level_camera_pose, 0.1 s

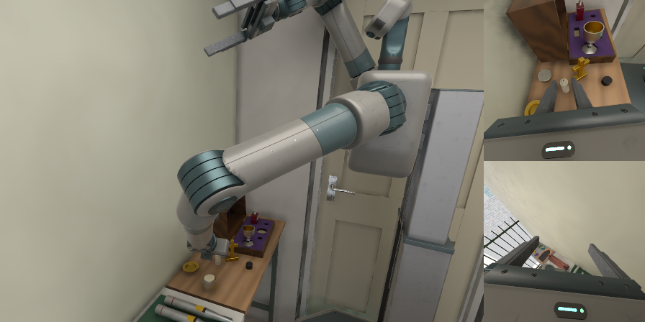R -69 -114 703, -77 42 -47, -25 48 84, 128. L -75 613 859, 14 71 69, 98 0 -20, 36. Camera 661, 1 28 96, 100 -3 0
R483471426423542453475548584128 L481653465514571569598500480036

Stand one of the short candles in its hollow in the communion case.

L482656466514571569598500480036
